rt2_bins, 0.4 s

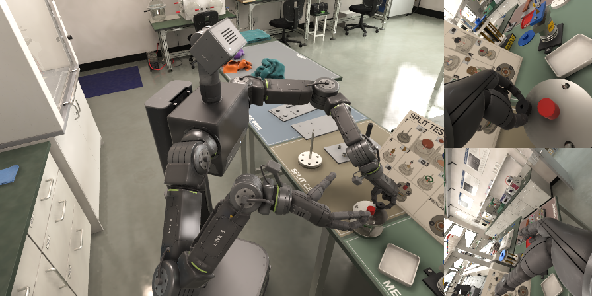R 476 -273 408, 69 73 5, 71 -65 -27, 81, tips 13 -10 103, 18 89 104, 3 90 105, -11 90 102, -24 88 86. L 610 45 92, 1 0 -100, -100 9 -1, 11, tips 8 -22 104, 17 -54 105, 5 -38 58, -8 -35 51, -18 -34 47. Base. Camera 434 -729 852, -36 72 -60, 92 39 -8

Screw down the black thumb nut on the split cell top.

0 128 128 128 128 128 128 0 128 128 128 128 128 128 128 128 128 128 128 128 128 128 128 128 128 128 128 128 128 195 126 143 130 128 114 131 128 128 128 128 128 128 128 128 128 128 128 128
